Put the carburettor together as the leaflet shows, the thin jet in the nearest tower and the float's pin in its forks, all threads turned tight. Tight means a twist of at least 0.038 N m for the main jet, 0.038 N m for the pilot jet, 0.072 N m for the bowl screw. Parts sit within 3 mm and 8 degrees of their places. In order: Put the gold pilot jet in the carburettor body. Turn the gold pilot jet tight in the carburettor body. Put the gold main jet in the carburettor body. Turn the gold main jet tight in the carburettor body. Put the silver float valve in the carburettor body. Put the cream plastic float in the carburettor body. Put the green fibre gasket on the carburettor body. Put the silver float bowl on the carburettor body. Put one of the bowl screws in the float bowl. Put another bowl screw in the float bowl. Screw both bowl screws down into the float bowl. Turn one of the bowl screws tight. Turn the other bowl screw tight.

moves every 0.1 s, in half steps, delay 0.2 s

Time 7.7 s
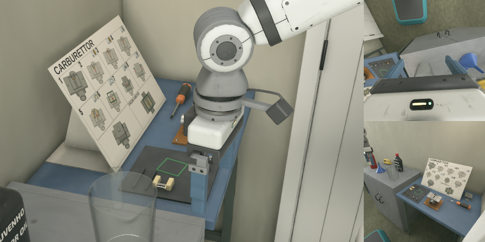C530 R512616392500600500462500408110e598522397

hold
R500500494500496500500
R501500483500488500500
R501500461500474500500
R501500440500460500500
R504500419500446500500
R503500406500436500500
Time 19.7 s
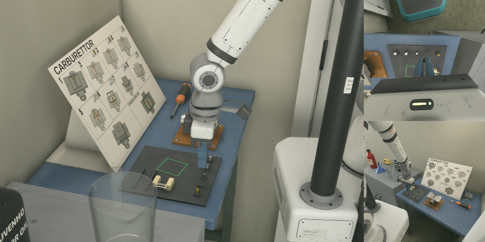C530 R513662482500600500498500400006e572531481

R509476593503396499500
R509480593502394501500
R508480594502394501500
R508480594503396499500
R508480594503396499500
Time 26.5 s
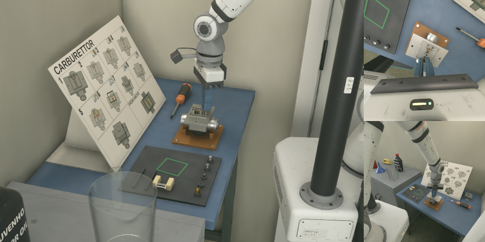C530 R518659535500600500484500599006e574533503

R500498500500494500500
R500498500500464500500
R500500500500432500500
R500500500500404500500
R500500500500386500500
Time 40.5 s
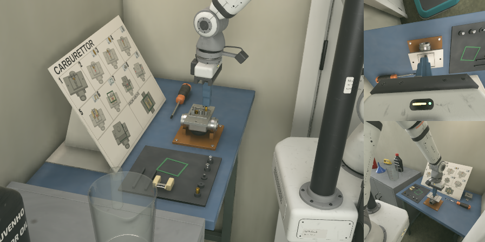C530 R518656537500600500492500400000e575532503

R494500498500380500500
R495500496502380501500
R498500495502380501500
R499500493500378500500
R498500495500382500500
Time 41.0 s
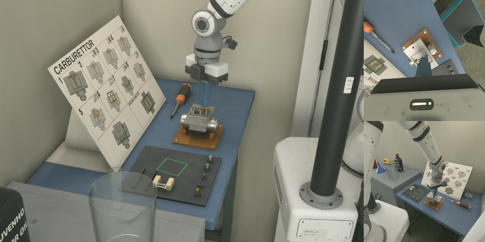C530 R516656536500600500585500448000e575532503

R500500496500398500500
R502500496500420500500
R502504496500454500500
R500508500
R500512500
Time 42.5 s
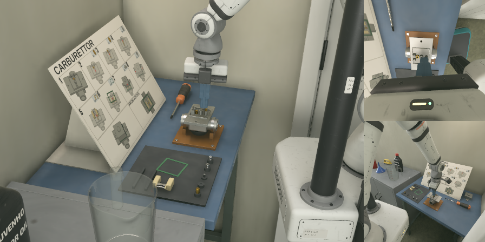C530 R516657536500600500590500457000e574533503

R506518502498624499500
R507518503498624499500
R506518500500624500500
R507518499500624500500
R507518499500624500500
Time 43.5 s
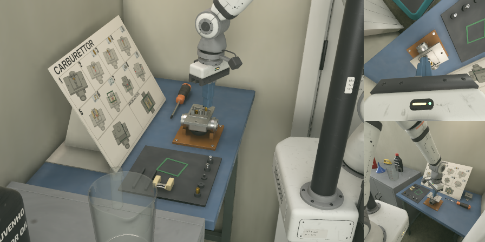C530 R519657536499600500411500454000e576532503

R500516494498624499500
R499516493498624499500
R496516494498624499500
R496518494498622499500
R493516495498620499500
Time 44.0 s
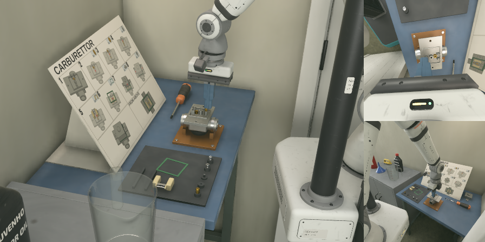C530 R519657535499600500413499550000e576532502

R495516496498604499500
R494516498498582499500
R496516498500548500500
R496516498500520500500
R498516499
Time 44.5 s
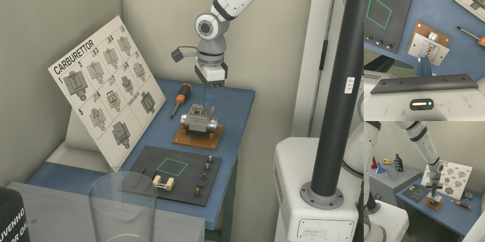C530 R518657534500600500484500599000e575532502

hold
hold
R498510499
R498504499
R498498499
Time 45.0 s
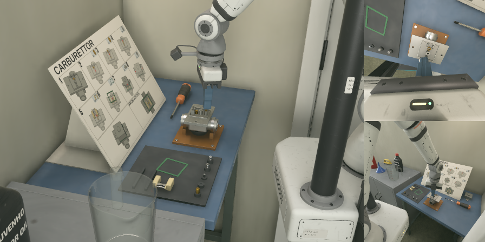C530 R518657534500600501488499599000e575532502

R498492499
R500480500
R500472496500496500517
R497474475500470500500
R493484449500440500500
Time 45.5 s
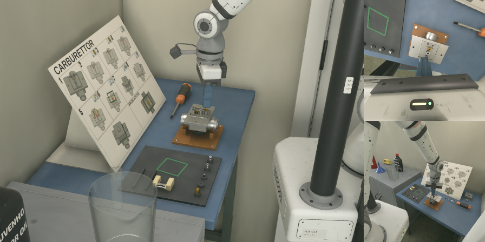C530 R518654534500600500488500599000e578531501

R491498429500416500500
R489510417500402500500
R488516415498396499500
R488518415498396499500
R488518415500396500500
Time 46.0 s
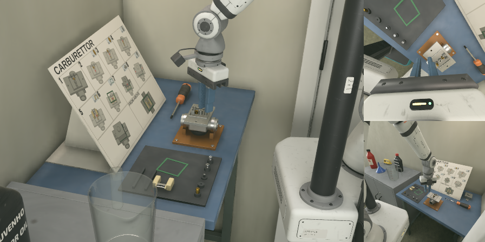C530 R515653518500600501429499570017e579529493

R489516413500396500500
R487516412498396499500
R488516415498396499500
R488518415500396500500
R488516415500398500500
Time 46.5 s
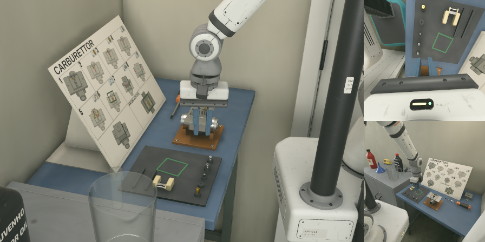C530 R512657495500600500402500482017e575530485

R488516415498398499500
R488518419498402499500
R491530433498418499500
R492538451499440502500
R496540474499468502500
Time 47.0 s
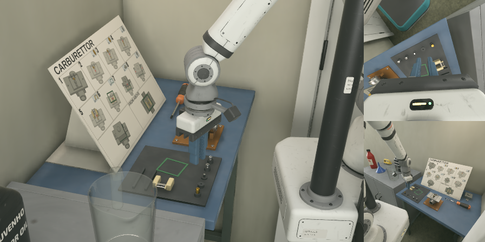C530 R509663471500600501460501408017e569533477

R499532491498488499500
R501518498
hold
hold
hold
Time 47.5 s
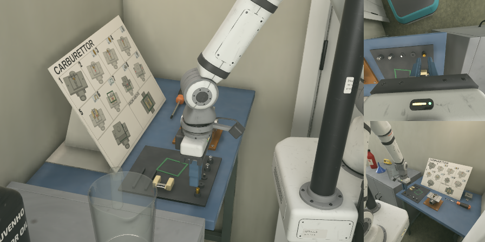C530 R509670468500600500475500403017e563536475

hold
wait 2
R500512500
R499522502
R499526502
R500522500
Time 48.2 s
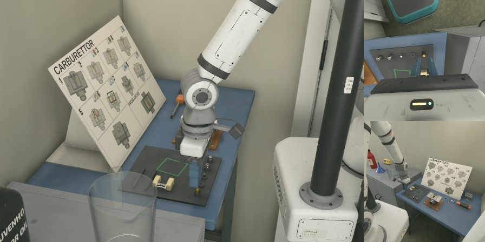C530 R509672468501600500475500403017e562537475

R500514500
hold
hold
R500500500500500500483
hold
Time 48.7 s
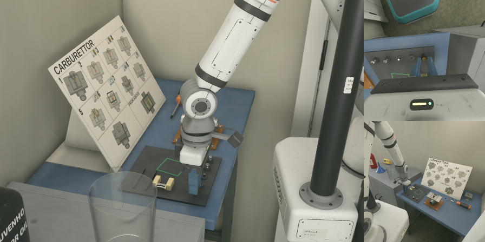C530 R509676468500600500474500403017e559538474

hold
hold
hold
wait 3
R500486500
R501470503
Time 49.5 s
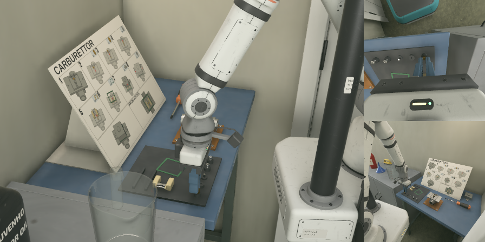C530 R509676468500600500474500403007e559538474

R502446512501496503500
R503432525500488500500
R505436556500474500500
R506450589500462500500
R507466607501454498500
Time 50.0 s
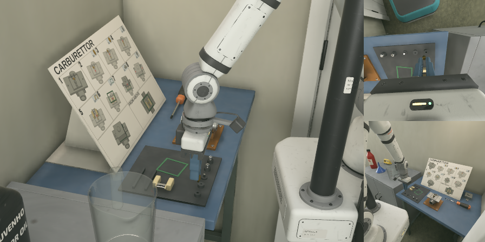C530 R509664472500600500481500402007e570532478

R508474610503450499500
R505478611503450499500
R507478612502450501500
R507480613502450501500
R507480612503450499500
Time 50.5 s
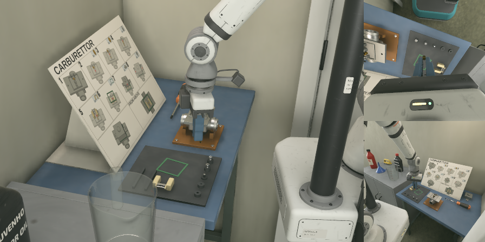C530 R511655500500600499523499403007e576530489

R507480612503450499500
R506482609503452499500
R505496591502460501500
R503514566502470501500
R500526535503482499500
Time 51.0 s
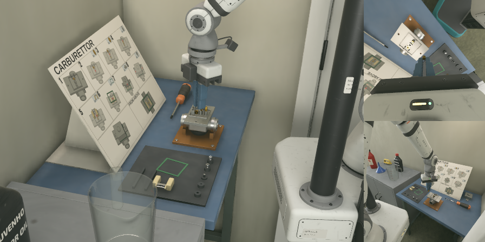C530 R512650528500600500563500422007e577531499

R501528513
R499516502500500500500
R500506500
hold
hold
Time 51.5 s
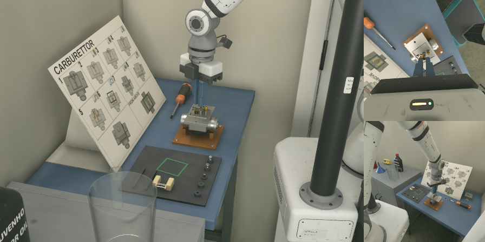C530 R512655535500600500571500430007e573533503

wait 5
R500502500
R498506499
R498510499
R500508500
R502504501
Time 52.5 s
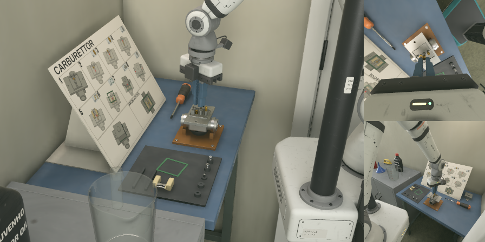C530 R512657535500600500571500429007e573533503

hold
R501502498
hold
R499500497
R498500499
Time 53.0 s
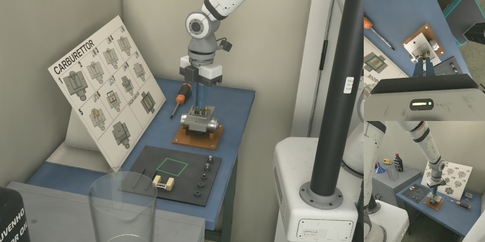C530 R513657535500600500571500429007e572534503

hold
R497502501
hold
R500502500
R500502500
R500504500
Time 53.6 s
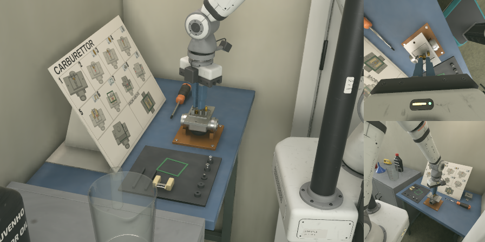C530 R512657535500600500571500429007e572534503

R500504500
hold
hold
R497502501500546500500
R496500505500592500500
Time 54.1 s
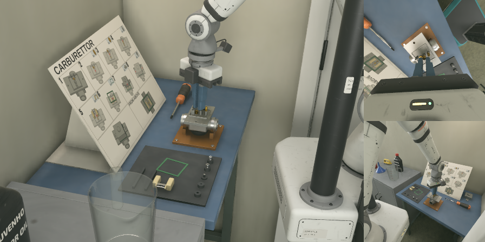C530 R513658535500600500571500429007e572534503

R497500507500612500500
R499500508500614500500
R500500506499614502500
R501500507499614502500
R504500506500616500500
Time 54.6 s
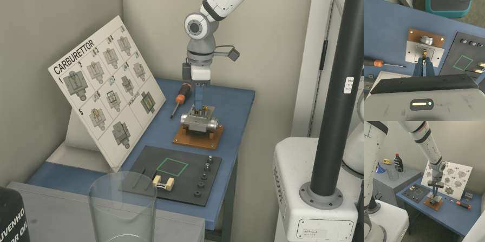C530 R512658537500600500484500401007e571534504

R504500506500616500500
R505500504500614500500
R506500502500606500510
R504500502500568500505
hold
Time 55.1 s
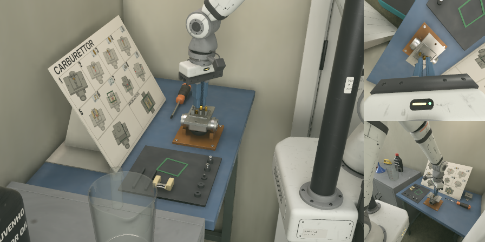C530 R513658538500600500405500469007e572534505

hold
R500500500500492500500
R498500499500454500500
R494500498500412500500
R493500495500390500500
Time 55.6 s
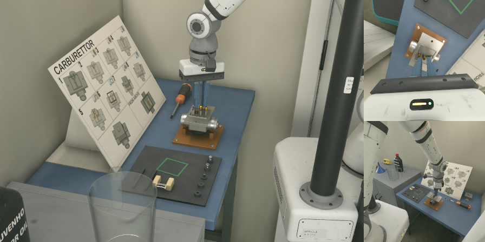C530 R513658538500600500408500461012e572534505

R494500493500386500500
R497498492500386500500
R499498493500386500500
R499500493500386500500
R500500494500384500500
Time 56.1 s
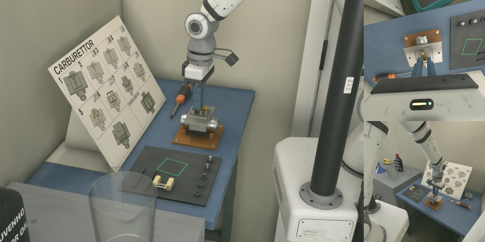C530 R512658536500600500496500400012e571534504

R503500493502384501500
R505500493502394501488
R504500495501434498500
R501500498501474498500
R500500500
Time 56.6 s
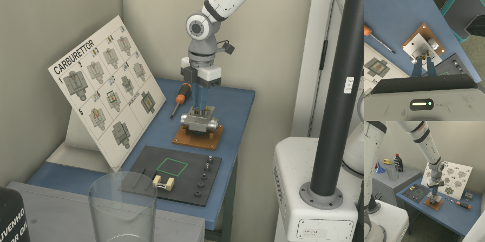C530 R512658535500600500570500428008e572534503

R500500500500508500500
R498500504500548500500
R498500506499590502500
R497500507499610502500
R499500508500614500500
